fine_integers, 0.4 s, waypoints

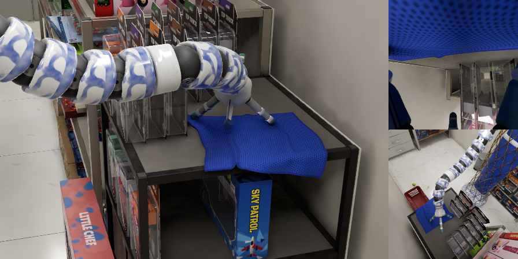R 874 129 891, 39 71 -59, -62 67 41, 142, tips 0 -108 127, 103 58 121, -95 55 129. Camera 344 -1243 1472, 26 87 -41, 96 -29 1
87406,12889,89070,-6325,22581,8607,14210,0,-10820,12741,10308,5784,12110,-9526,5459,12907

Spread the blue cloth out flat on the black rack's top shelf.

87625,16457,88796,-8186,21798,9665,14210,0,-11523,12038,9883,5509,12165,-9603,5509,12890
